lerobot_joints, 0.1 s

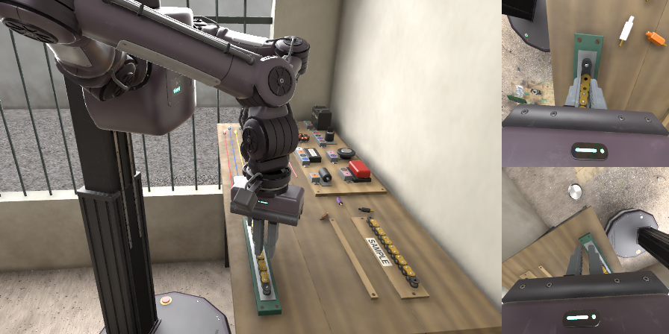R joints -35 124 24 115 -63 18 52, 424 -340 192, 0 0 -100, -100 9 0, 10. L joints 86 1 -109 98 -71 -7 117, 343 -59 51, 0 0 -100, 94 35 0, 15. Torso joints 806. Base. Camera 514 -845 596, -21 88 -44, 97 24 2
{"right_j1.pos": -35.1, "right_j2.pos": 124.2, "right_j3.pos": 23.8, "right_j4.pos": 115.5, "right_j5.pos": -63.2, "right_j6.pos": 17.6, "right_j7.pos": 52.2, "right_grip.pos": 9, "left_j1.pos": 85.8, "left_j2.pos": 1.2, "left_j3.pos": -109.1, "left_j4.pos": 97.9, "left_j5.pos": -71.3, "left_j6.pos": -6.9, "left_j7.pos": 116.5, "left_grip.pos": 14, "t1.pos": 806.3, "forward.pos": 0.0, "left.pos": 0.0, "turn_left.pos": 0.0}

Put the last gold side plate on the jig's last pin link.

{"right_j1.pos": -35.1, "right_j2.pos": 124.2, "right_j3.pos": 23.8, "right_j4.pos": 115.5, "right_j5.pos": -63.2, "right_j6.pos": 17.6, "right_j7.pos": 52.2, "right_grip.pos": 9, "left_j1.pos": 85.4, "left_j2.pos": 1.1, "left_j3.pos": -109.5, "left_j4.pos": 97.7, "left_j5.pos": -71.0, "left_j6.pos": -7.2, "left_j7.pos": 116.4, "left_grip.pos": 0, "t1.pos": 806.3, "forward.pos": 0.0, "left.pos": 0.0, "turn_left.pos": 0.0}
